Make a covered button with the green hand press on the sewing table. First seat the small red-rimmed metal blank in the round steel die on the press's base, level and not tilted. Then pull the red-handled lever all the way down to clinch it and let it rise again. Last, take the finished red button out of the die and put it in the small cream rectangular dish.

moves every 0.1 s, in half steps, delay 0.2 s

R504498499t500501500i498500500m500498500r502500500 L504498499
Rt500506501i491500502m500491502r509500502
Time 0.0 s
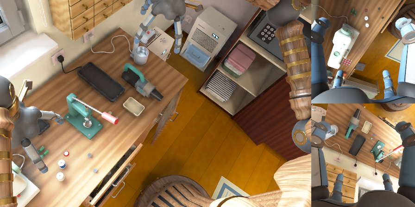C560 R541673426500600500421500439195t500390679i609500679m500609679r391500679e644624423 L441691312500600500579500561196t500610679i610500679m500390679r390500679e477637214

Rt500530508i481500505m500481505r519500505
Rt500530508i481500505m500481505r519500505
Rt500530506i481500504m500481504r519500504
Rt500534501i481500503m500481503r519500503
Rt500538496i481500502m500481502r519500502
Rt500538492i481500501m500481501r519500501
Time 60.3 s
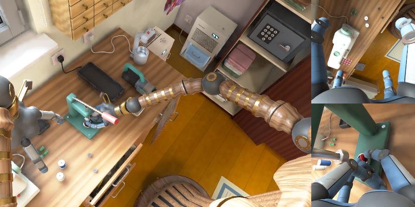C560 R476820385420559488558581509000t500534618i515500679m500498645r484500680e618719401 L441691312500600500579500561196t500610679i610500679m500390679r390500679e477637214

Rt500499500r503500499
Rt500499501i497500499r505500498
Rr505501497
Rt500499501i497499499r505501497
Ri496499498
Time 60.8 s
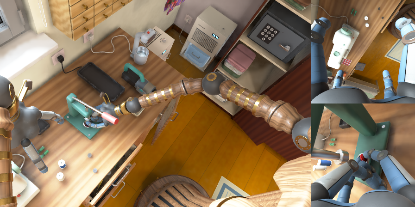C560 R476820385420559488558581509000t500534617i514500680m500498645r486500680e618719401 L441691312500600500579500561196t500610679i610500679m500390679r390500679e477637214

Rt500500502i495499498
R502496500
R504484499t500501503i495500497r503501499
R510470500t500500503r502500499
R533470503t500499501i495501498r502499500
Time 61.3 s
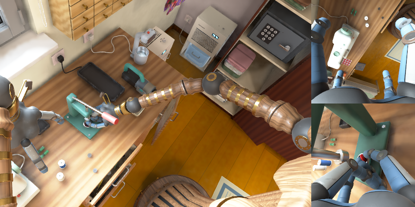C560 R476820385420559488558581509000t500534618i515500680m500497645r487500679e618719401 L441691312500600500579500561196t500610679i610500679m500390679r390500679e477637214

R561478510i495502497e555496538
R577484518503496495500i495502498r503498499e558486543
R583490525509492492500e544460546
R581496536516488487500e516426546
R578502543521486481500e488400541
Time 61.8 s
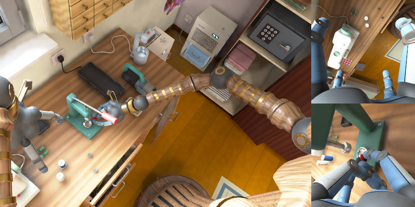C560 R486814387421560488559580510000t500534617i513501679m500498645r486500680e630717410 L441691312500600500579500561196t500610679i610500679m500390679r390500679e477637214

R575502548522484479500e472388534
R576502549522482477500e467388525
R578500551522484477500e461390516
R578500549524484477500e458392507
R577502547524482477500e453402498
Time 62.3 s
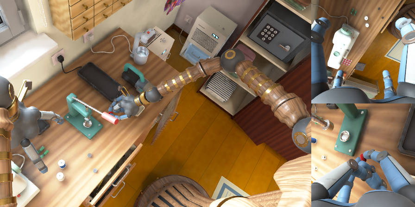C560 R508815399432573491567567532000t500534617i513501680m500498645r486499680e633695421 L441691311500600500579500561196t500610679i610500679m500390679r390500679e477637214

R575502548524484477500e453408491
R573502548522484479500
R568502543520486479500e469444490
R554518534517490484500e484482493
R535536521510492490500e491518494
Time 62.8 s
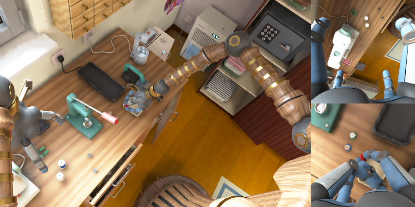C560 R528816412448585499571544555000t500534617i513501680m500498645r486499680e628672423 L441691312500600500579500561196t500610679i610500679m500390679r390500679e477637214

R516544509505496495500
R507540503
R502526500
hold
hold
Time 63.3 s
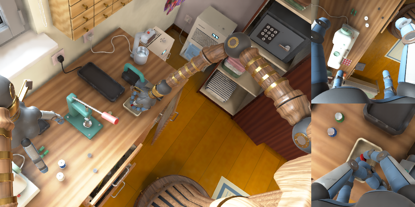C560 R536825418455589504571533562000t500534617i513501680m500498645r486499680e628676423 L441691312500600500579500561196t500610679i610500679m500390679r390500679e477637214

Rt500499501r502502499
Rt500500501i502500500r498502500
Rt500500502r498501500
Rt500500503r498500500
Rt500500503i502500500r498499500
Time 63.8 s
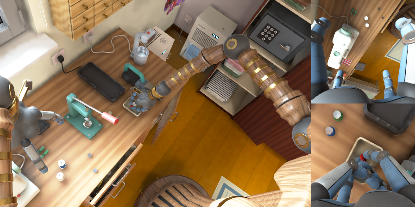C560 R536826418455589504571533562000t500534617i513501680m500498645r485500680e628678423 L441691312500600500579500561196t500610679i610500679m500390679r390500679e477637214

Rt500500504i502500500r498499500
Ri502500500r498499500
Rt500499500i502500500r498500500
Rt500499501i502499500r498501500
Ri502499500r498501500
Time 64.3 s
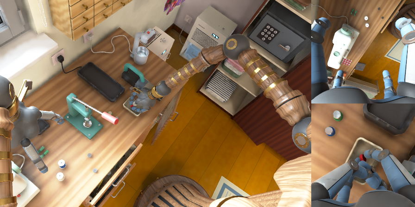C560 R536826418455589504571533562000t500535618i516501680m500498646r483499680e627678423 L441691312500600500579500561196t500610679i610500679m500390679r390500679e477637214

Rt500499500i502499500r498501500
Rt500499501i502500500r498501500
Rt500500502i502500500r498501500
Ri502500500r498501500
Rt500501503i502500500r498500500
Rt500500503i502500500r498500500
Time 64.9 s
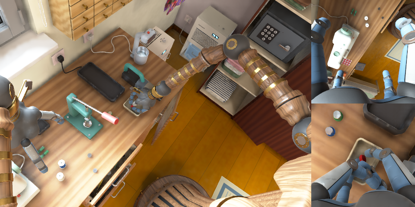C560 R536826418455589504571533562000t500534617i519500679m500497645r480500680e627678423 L441691312500600500579500561196t500610679i610500679m500390679r390500679e477637214

Rr492499500
R504494497r492499500
R505486497r492499500
R505474497t500500504r494500500
R504466497r499500500
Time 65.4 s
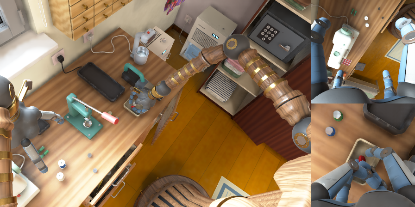C560 R536826418455589504571533562000t500535618i522500679m500498646r477500679e628677423 L441691312500600500579500561196t500610679i610500679m500390679r390500679e477637214

R504450497r501501500
R502432500
R502424500e484426493
R502424500r501500500e484424491
R502434502t500499503e488434490
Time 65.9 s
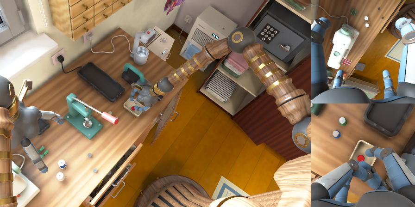C560 R537814418455589505571533562000t500535618i522500679m500499646r472500679e629666424 L441691312500600500579500561196t500610679i610500679m500390679r390500679e477637214

R502448502e485450489
R502470500e483470489
R502488500e484488491
Re489498494
hold
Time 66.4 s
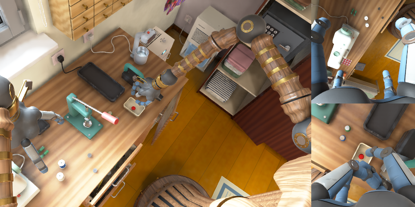C560 R536799418455589505571533562000t500535618i522500679m500499646r473500679e628651423 L441691311500600500579500561196t500610679i610500679m500390679r390500679e477637214

hold
R504498499
hold
hold
hold
hold
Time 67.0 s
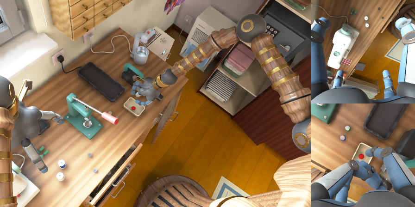C560 R536799418455589504571533562000t500535618i522500679m500499646r473500679e628650423 L441691312500600500579500561196t500610679i610500679m500390679r390500679e477637214

hold
hold
hold
hold
hold
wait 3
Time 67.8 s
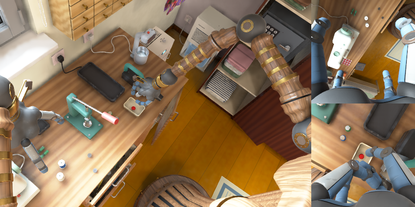C560 R536799418455589504571533562000t500535618i522500679m500499646r473500679e628650423 L441691312500600500579500561196t500610679i610500679m500390679r390500679e477637214

done
